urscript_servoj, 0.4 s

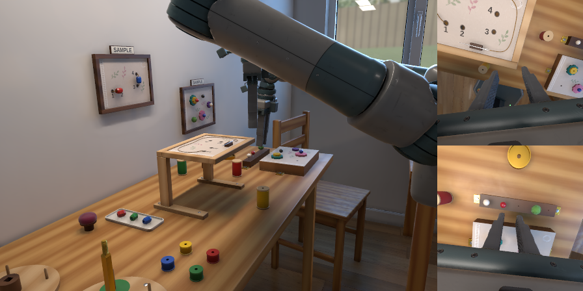R joints 101 23 -97 86 -84 84 -134, 686 -84 81, 10 3 -99, 28 -96 0, 25. L joints 126 36 -106 110 119 -87 108, 524 159 213, 0 0 -100, 63 -77 0, 51. Torso joints 554. Base. Camera -62 858 380, 70 -67 -25, -70 -72 -3
servoj([1.7685, 0.3954, -1.6922, 1.4940, -1.4627, 1.4700, -2.3408]) # right
rq_move(205) # right
servoj([2.1995, 0.6203, -1.8474, 1.9135, 2.0780, -1.5105, 1.8903]) # left
rq_move(154) # left
set_torso([0.554])
set_base([0.000, 0.000, 0.0000])

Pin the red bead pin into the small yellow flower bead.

servoj([1.7491, 0.3177, -1.6927, 1.3878, -1.4741, 1.4603, -2.3674]) # right
servoj([2.2004, 0.6210, -1.8467, 1.9151, 2.0787, -1.5100, 1.8915]) # left
set_base([0.000, 0.000, -0.0001])
